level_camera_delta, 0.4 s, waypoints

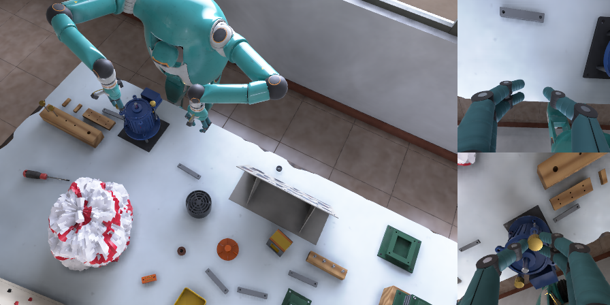R -416 1291 885, 1 100 0, -58 0 81, 15, tips 0 -16 145, 12 17 147, -12 15 146. L -83 1377 845, -1 100 0, -88 -1 47, 29, tips 0 24 145, 12 -23 146, -12 -23 146. Base. Camera 1529, 3 89 46, 100 -4 0

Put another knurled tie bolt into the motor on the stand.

R500524500500500500486t500515494i500485494m500490497 L500500500500500500501t500500500i500500500m500500500 B500500500
